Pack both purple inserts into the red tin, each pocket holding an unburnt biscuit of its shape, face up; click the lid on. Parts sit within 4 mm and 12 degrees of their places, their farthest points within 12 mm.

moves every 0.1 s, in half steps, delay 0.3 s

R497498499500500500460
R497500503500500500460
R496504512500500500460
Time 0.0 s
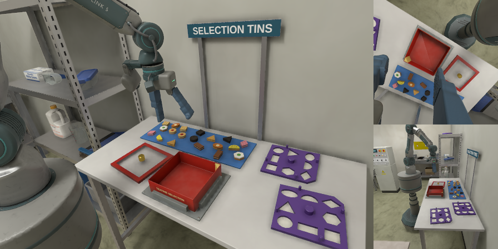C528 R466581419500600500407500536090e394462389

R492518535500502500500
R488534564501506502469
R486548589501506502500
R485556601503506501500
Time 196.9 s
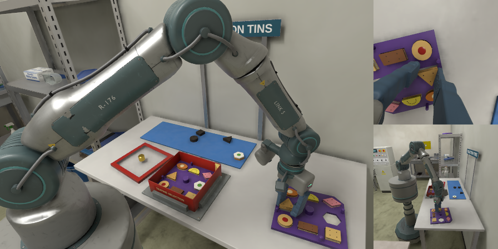C528 R555645381496600506445492583037e497508363

R498498499
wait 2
R498496499500500500510
R498496499500500500504
hold
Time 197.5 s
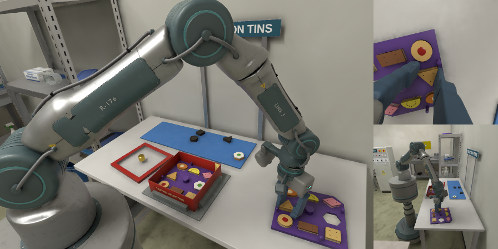C528 R555647381496600506445492583037e498509363

R496488500
R496478500
R497464501
R498456503
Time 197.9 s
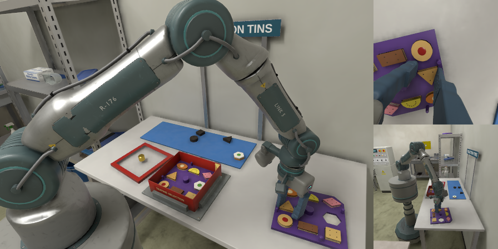C528 R555646381496600506445492583041e498509363

R492460521
R484472542500500500504
R475486567500502500500
R468494586
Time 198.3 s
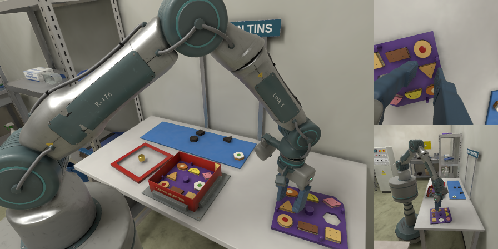C528 R555639382496600506445492583041e495505362

R465498596500504500500
R465496596
R464496595502504501500
R465498595502504501500
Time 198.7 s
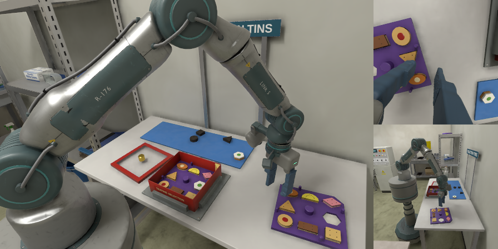C528 R550637395496600506446493584045e492503370

R465498596
R465498595500504500500
R465500595
R464504594503504499500
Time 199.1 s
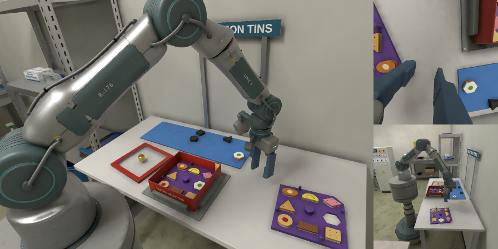C528 R542637419496600506448493585045e487504382

R468506587
R472504578502502501500
R477504560502502501500
R482502543
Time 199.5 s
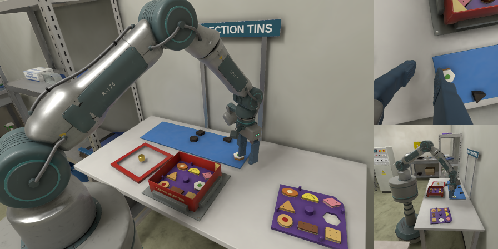C528 R535638439496600506451493587045e483507393

R489498521
R493498510
hold
hold
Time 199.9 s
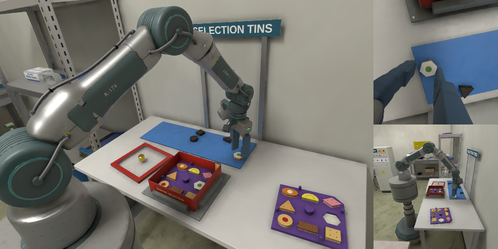C528 R531639451496600507452492587045e480511400

hold
R499504497500502500500
R499514497
R499520497499502497500
R498522499
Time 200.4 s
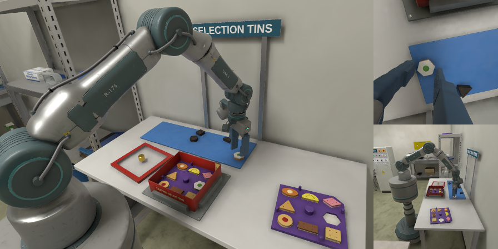C528 R531639452496600507452492587045e479512401

R496518498
R498512499
R498504499
R498500499
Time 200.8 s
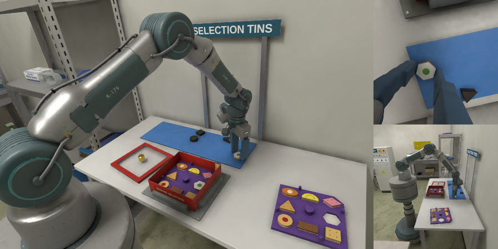C528 R531644452497600507453493588045e480514402

hold
R499498497500500500490
hold
hold
hold
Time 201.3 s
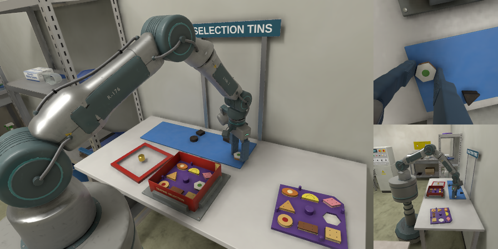C528 R531646452497600507453493588045e481516403

hold
hold
R496494498
R496488498
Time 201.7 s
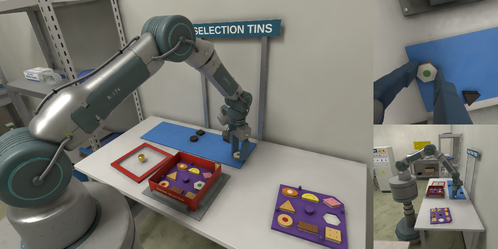C528 R531646452497600507453493588038e481516403

R498478499
R503466495
R509460482
R523468458500498500500
R538480436
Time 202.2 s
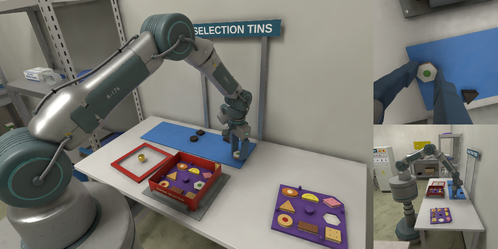C528 R531644452497600507453493588038e480515402

R547492421499498502500
R552496414500498500500
R554496413500496500500
R554496413
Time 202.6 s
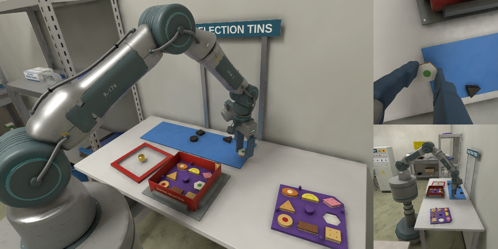C528 R537638444497600507452493588038e482510396

R553496413498498499500
R553498413498496499500
R553498410
R554498411501498498500
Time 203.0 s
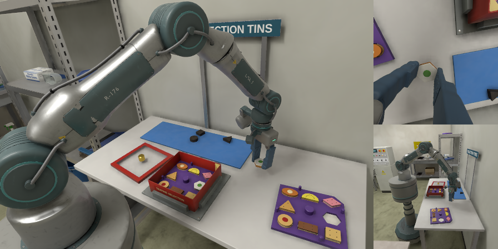C528 R548638425496600507450492586038e489510386

R554496411501498498500
R552496412498496499500
R554496413
R553498413498498499500
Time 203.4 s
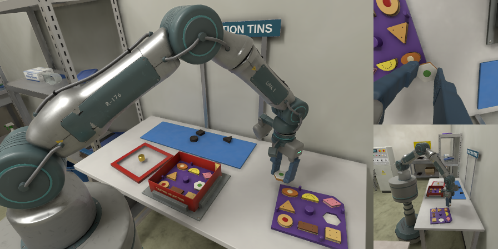C528 R561638406496600507448492585038e495512375

R550498416500498500500
R546498423500496500500
R538502436
R529504452
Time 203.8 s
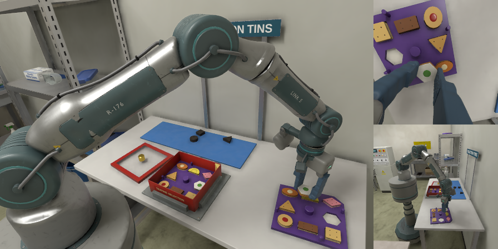C528 R572638387496600506447492584038e501516365

R516504470499500497500
R508504484
R500504493
R499502497
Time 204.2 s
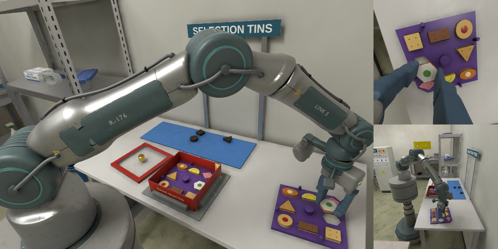C528 R581639373495600507445492583038e505523357

hold
R498498499
hold
hold
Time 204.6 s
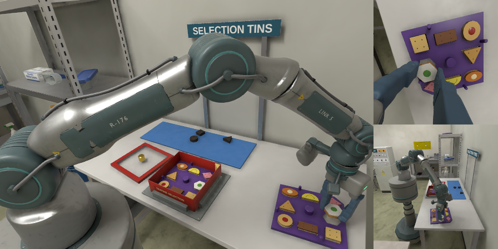C528 R583640371496600506445492583038e506524356

hold
R497502498
R495508497
R495514497
R497516498500498500500
R497516498
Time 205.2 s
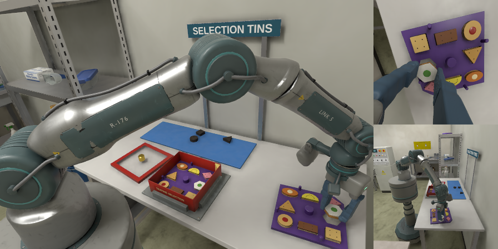C528 R583641371496600506445492583038e506524356

R497512498
R497506498
hold
R497498501
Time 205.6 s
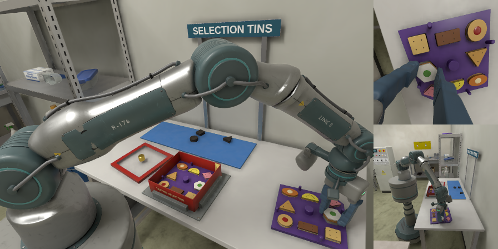C528 R582645371496600506444492583038e507527356

hold
hold
hold
R497496498500500500510
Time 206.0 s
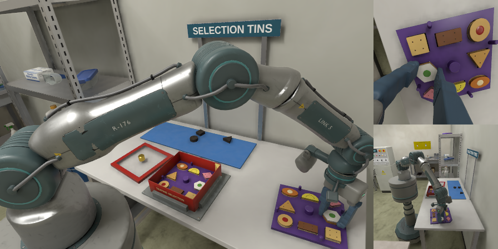C528 R582646371496600506444492583038e507527356

R497496498500500500504
R498492499
R498484499
R498474499
R496464500500498500500
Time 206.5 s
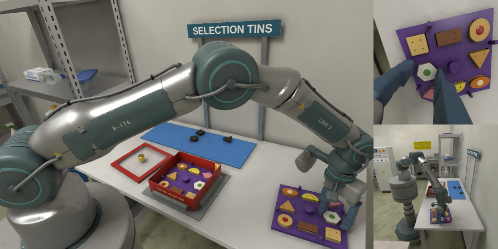C528 R582646371496600506444492583048e507527356

R491466499500488500500
R488476500499476497500
R483488500499464497488
R482494501498454499500
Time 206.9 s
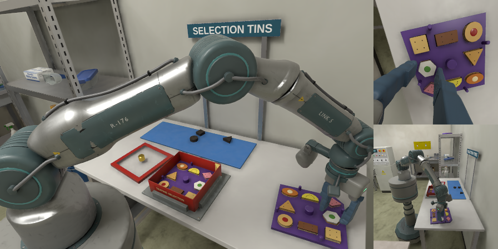C528 R582641371496600506443492582042e506524356

R479496500499448499500
R479496501497446497500
R477496500498446497500
R478496502499448498500
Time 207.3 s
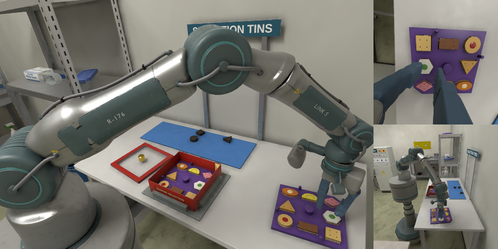C528 R580639371496600504425494566031e505520356

R478498501499448498500
R479498501499446496500
R478496501499448496500
R478496501500450498500
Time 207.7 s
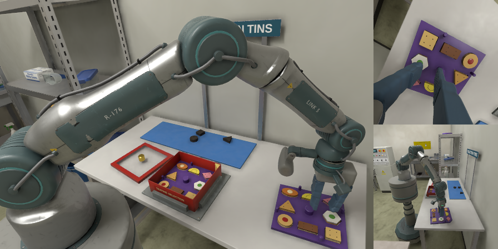C528 R575639371497600501404496526030e503516358

R482498500502454498500
R484498501502462498500
R488498500500472498500
R492498500500482498500
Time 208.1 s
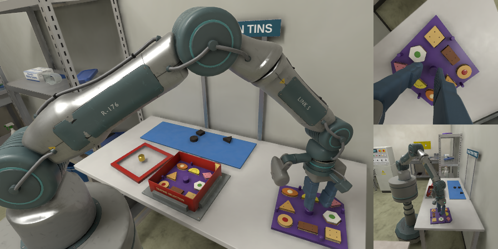C528 R571639372499600500401499487030e501513359

R494500500500490500500
hold
hold
hold
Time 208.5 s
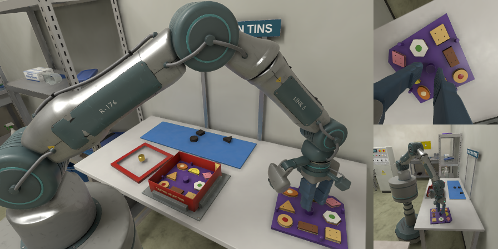C528 R569639372500600500405500469030e499511359

R496504499
R498512499501500498500
R498520499
R496522499
R498520499
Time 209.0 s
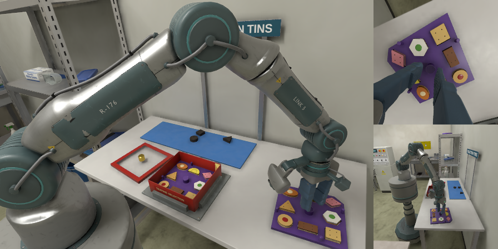C528 R569640372500600500405500468030e500511359

R499512497
R498506499
R496500499
hold
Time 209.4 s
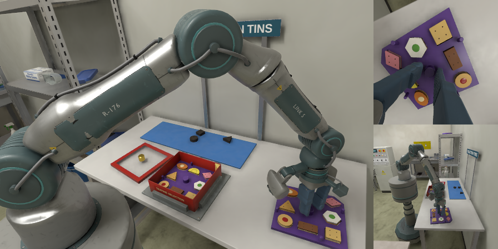C528 R569645372500600500405500468030e501514359

R496496499500500500488
hold
hold
hold
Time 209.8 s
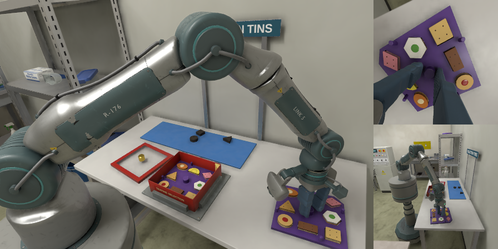C528 R569646372500600500405500468030e501515359

hold
hold
R498496499501500498495
hold
